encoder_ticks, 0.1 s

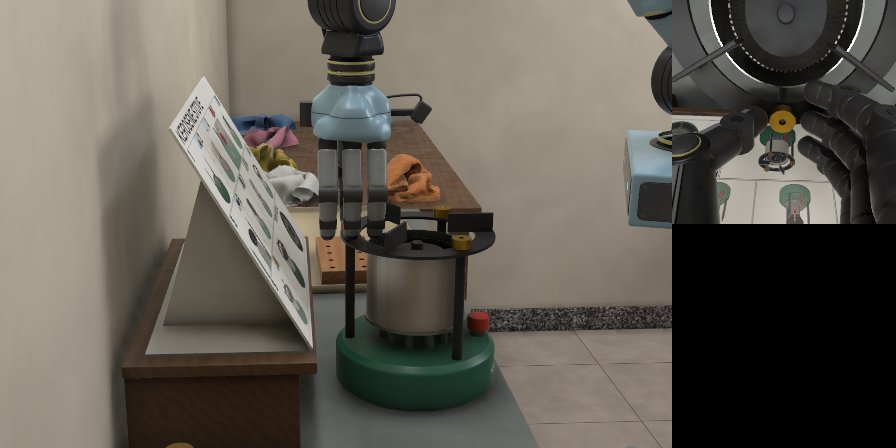R joints -29 32 22 100 -15 51 -51, 532 471 1033, 0 0 -100, -30 95 0, 31, tips 0 -28 176, 30 26 178, 0 26 178, -30 26 178. Torso joints 523. Base. Camera 241 1598 1369, 25 -92 -29, -96 -27 0
1719,2407,2293,3187,1881,2629,1473,31,0,-28,176,30,26,178,0,26,178,-30,26,178,523,0,0,2048

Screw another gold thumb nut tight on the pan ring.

1720,2408,2294,3187,1882,2628,1472,30,0,-26,176,30,24,178,0,25,178,-30,24,178,522,0,0,2048
